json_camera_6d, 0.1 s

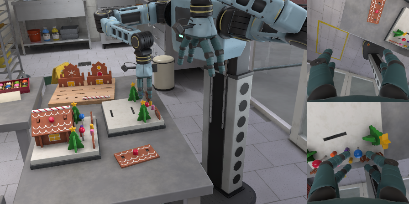R -32 -37 1262, 5 91 42, 1 -42 91, 34, tips 18 -25 132, 19 25 131, -19 24 131, -19 -24 131. L 131 -105 856, 4 91 41, -56 -32 77, 112, tips 19 66 131, 19 -66 131, -19 -66 131, -19 66 131. Base. Camera 563, -4 -91 -41
{"right": {"position": [-0.032, -0.037, 1.262], "rotation": [-0.999, 0.041, 0.029, 0.010, -0.419, 0.908], "gripper": 0.034, "thumb": [0.018, -0.025, 0.132], "index": [0.019, 0.025, 0.131], "middle": [-0.019, 0.024, 0.131], "ring": [-0.019, -0.024, 0.131]}, "left": {"position": [0.131, -0.105, 0.856], "rotation": [-0.830, 0.262, -0.493, -0.557, -0.321, 0.766], "gripper": 0.112, "thumb": [0.019, 0.066, 0.131], "index": [0.019, -0.066, 0.131], "middle": [-0.019, -0.066, 0.131], "ring": [-0.019, 0.066, 0.131]}, "base": [0.000, 0.000, 0.000]}

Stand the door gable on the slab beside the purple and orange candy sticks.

{"right": {"position": [-0.032, -0.037, 1.261], "rotation": [-0.999, 0.041, 0.029, 0.010, -0.419, 0.908], "gripper": 0.034, "thumb": [0.018, -0.025, 0.132], "index": [0.019, 0.026, 0.131], "middle": [-0.019, 0.025, 0.131], "ring": [-0.019, -0.025, 0.131]}, "left": {"position": [0.131, -0.105, 0.856], "rotation": [-0.830, 0.261, -0.494, -0.557, -0.320, 0.767], "gripper": 0.112, "thumb": [0.019, 0.066, 0.131], "index": [0.019, -0.066, 0.131], "middle": [-0.019, -0.066, 0.131], "ring": [-0.019, 0.066, 0.131]}, "base": [0.000, 0.000, 0.000]}
